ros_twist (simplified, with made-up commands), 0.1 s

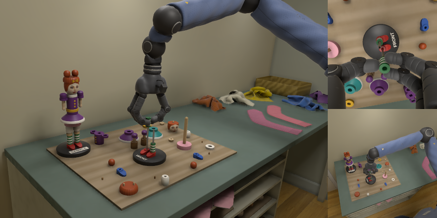R 753 50 137, 0 3 -100, 55 83 3, 5, tips 0 -15 158, 15 13 160, -15 12 160. Camera 290 885 488, 42 -86 -30, -89 -46 6

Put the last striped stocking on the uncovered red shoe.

twist: {linear: {x: -0.004, y: -0.007, z: -0.011}, angular: {x: 0.00, y: 0.00, z: 0.00}}
gripper: {position: 0.000}
thumb: {thumb_x: 0.000, thumb_y: 0.000, thumb_z: 0.000}
index: {index_x: 0.000, index_y: 0.000, index_z: 0.000}
middle: {middle_x: 0.000, middle_y: 0.000, middle_z: 0.000}
